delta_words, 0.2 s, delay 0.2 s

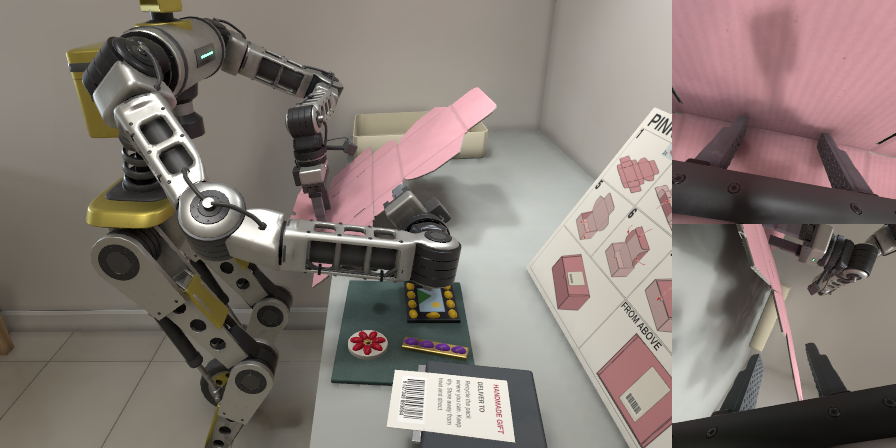R 104 342 759, -2 6 100, -61 -79 4, 49. L -53 457 992, 13 99 -1, -6 0 -100, 80. Base. Camera 1230, -3 44 90, 100 6 0

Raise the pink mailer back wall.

R down 1 away 30 tipnear 2 ccw 2 close 6 L right 1 tipaway 0 open 1 B500500500
